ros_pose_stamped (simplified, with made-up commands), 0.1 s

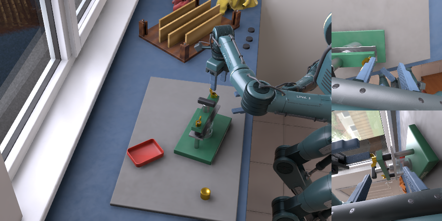R 412 25 126, 91 42 0, 0 -1 -100, 74. L 487 -6 182, -1 0 -100, -47 -88 1, 52. Base. Camera 429 1337 1305, 13 -71 -69, -98 -19 1
right_pose: {position: {x: 0.4122, y: 0.0255, z: 0.1259}, orientation: {x: -0.597, y: 0.379, z: -0.385, w: 0.593}}
right_gripper: {position: 0.0740}
left_pose: {position: {x: 0.4871, y: -0.0060, z: 0.1824}, orientation: {x: 0.971, y: -0.240, z: -0.004, w: 0.003}}
left_gripper: {position: 0.0521}
base: {forward: 0.0000, left: 0.0000, turn_left: 0.000}

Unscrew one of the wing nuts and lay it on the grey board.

right_pose: {position: {x: 0.4121, y: 0.0256, z: 0.1260}, orientation: {x: -0.597, y: 0.379, z: -0.385, w: 0.593}}
left_pose: {position: {x: 0.5003, y: -0.0041, z: 0.1824}, orientation: {x: 0.971, y: -0.241, z: -0.002, w: 0.004}}
base: {forward: -0.0001, left: 0.0002, turn_left: 0.000}
